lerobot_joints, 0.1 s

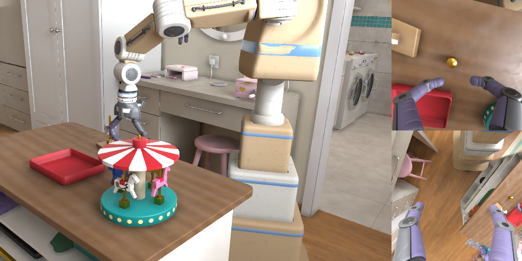R joints 127 23 -103 105 -83 33 80, 364 -187 1093, 0 0 -100, 0 100 0, 126, tips 0 -74 146, 0 74 147. L joints 84 19 -119 63 -58 7 120, 460 265 776, 0 1 -100, -95 30 0, 46, tips 0 32 130, 0 -31 131. Torso joints 519. Base. Camera 113 1317 1177, 11 -95 -30, -99 -13 5
{"right_j1.pos": 127.4, "right_j2.pos": 23.0, "right_j3.pos": -102.8, "right_j4.pos": 104.9, "right_j5.pos": -83.5, "right_j6.pos": 32.6, "right_j7.pos": 80.0, "right_grip.pos": 100, "right_thumb_x.pos": 0.0, "right_thumb_y.pos": -74.4, "right_thumb_z.pos": 146.1, "right_index_x.pos": 0.0, "right_index_y.pos": 73.6, "right_index_z.pos": 146.7, "left_j1.pos": 83.6, "left_j2.pos": 19.2, "left_j3.pos": -119.3, "left_j4.pos": 62.6, "left_j5.pos": -58.4, "left_j6.pos": 7.0, "left_j7.pos": 119.8, "left_grip.pos": 36, "left_thumb_x.pos": 0.0, "left_thumb_y.pos": 31.6, "left_thumb_z.pos": 130.0, "left_index_x.pos": 0.0, "left_index_y.pos": -30.6, "left_index_z.pos": 130.6, "t1.pos": 518.9, "forward.pos": 0.0, "left.pos": 0.0, "turn_left.pos": 0.0}

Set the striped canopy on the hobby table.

{"right_j1.pos": 127.4, "right_j2.pos": 22.9, "right_j3.pos": -102.8, "right_j4.pos": 104.9, "right_j5.pos": -83.5, "right_j6.pos": 32.6, "right_j7.pos": 80.1, "right_grip.pos": 100, "right_thumb_x.pos": 0.0, "right_thumb_y.pos": -74.4, "right_thumb_z.pos": 146.1, "right_index_x.pos": 0.0, "right_index_y.pos": 73.6, "right_index_z.pos": 146.8, "left_j1.pos": 89.2, "left_j2.pos": 28.4, "left_j3.pos": -118.0, "left_j4.pos": 74.6, "left_j5.pos": -62.1, "left_j6.pos": 5.5, "left_j7.pos": 118.5, "left_grip.pos": 36, "left_thumb_x.pos": 0.0, "left_thumb_y.pos": 31.2, "left_thumb_z.pos": 130.1, "left_index_x.pos": 0.0, "left_index_y.pos": -30.9, "left_index_z.pos": 131.0, "t1.pos": 518.9, "forward.pos": 0.2, "left.pos": -0.1, "turn_left.pos": 0.0}
